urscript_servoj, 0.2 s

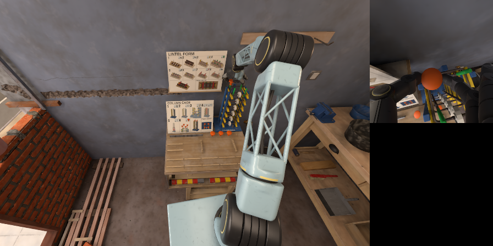R joints 26 44 10 78 -19 25 106, 951 -330 466, 52 -22 -82, -37 -93 1, 36, tips 0 -30 175, 30 107 171, 0 29 177, -30 94 176. Torso joints 728. Base. Camera 19 190 1079, 67 -11 -74, -16 -99 0
servoj([0.4483, 0.7701, 0.1676, 1.3558, -0.3244, 0.4347, 1.8414])
rq_move(195)
set_thumb([0.000, -0.030, 0.175])
set_index([0.030, 0.107, 0.171])
set_middle([0.000, 0.029, 0.177])
set_ring([-0.030, 0.094, 0.176])
set_torso([0.728])
set_base([0.000, 0.000, 0.0000])

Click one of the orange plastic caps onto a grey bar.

servoj([0.4485, 0.7679, 0.1691, 1.3534, -0.3233, 0.4397, 1.8396])
rq_move(220)
set_thumb([0.000, 0.002, 0.161])
set_index([0.030, 0.108, 0.170])
set_middle([0.000, -0.020, 0.152])
set_base([0.000, 0.000, -0.0001])
